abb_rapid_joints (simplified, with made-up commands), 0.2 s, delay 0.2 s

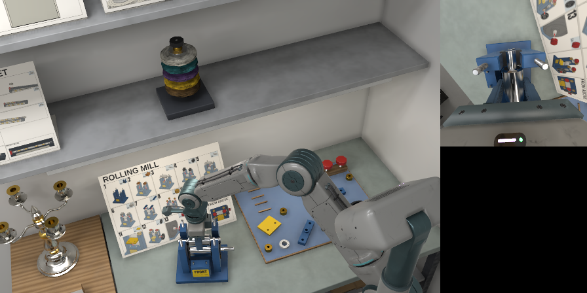R joints -25 45 23 85 -20 54 -17, 509 380 125, 0 0 -100, 95 -32 0, 41. Torso joints 579. Base. Camera -442 553 1417, 71 -20 -68, -33 -94 -6
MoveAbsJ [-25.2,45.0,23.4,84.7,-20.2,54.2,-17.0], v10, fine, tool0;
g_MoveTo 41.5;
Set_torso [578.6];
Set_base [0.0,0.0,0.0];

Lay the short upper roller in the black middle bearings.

MoveAbsJ [-25.2,45.2,23.3,85.2,-20.5,53.3,-16.7], v10, fine, tool0;
g_MoveTo 31.4;
